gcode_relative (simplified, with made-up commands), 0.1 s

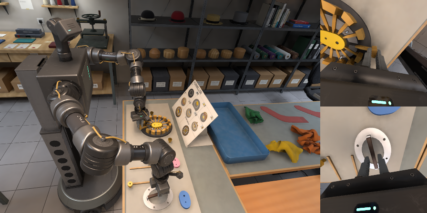R 464 -564 70, 0 0 -100, 12 -99 0, 24. L 427 -106 66, 0 0 -100, -98 -19 0, 14. Base. Camera 328 -964 904, 20 77 -61, 98 -20 7

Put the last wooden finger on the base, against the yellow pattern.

T2 G91 G1 X0.0 Y0.0 Z0.0 A0.0 B0.0 C0.0 S8.0
